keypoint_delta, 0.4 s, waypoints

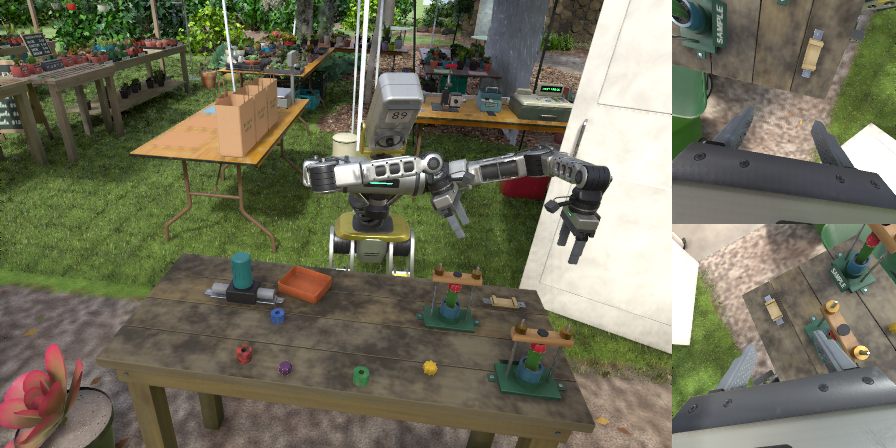R 380 591 1076, 52 83 -22, -39 0 -92, 80. L 638 598 976, 0 100 0, 13 0 99, 80. Base. Camera 1641, 2 48 88, 100 -3 0

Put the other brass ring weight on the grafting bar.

R501505546502499502503499502 L501500500497500499499499499 B500500500
